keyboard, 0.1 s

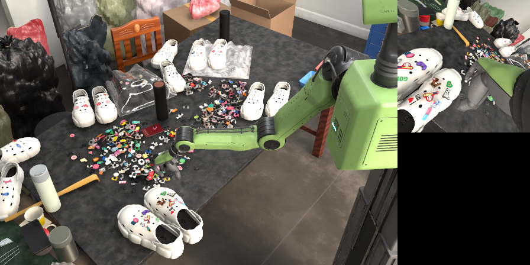R -144 1156 1031, 13 98 -14, -86 18 49, 22, tips 16 22 106, 18 73 108, 6 44 71, -10 41 65. Camera 1301, -2 67 74, 100 3 0

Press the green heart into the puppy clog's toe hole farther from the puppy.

> d1 r1 x1 thumb 0 1 0
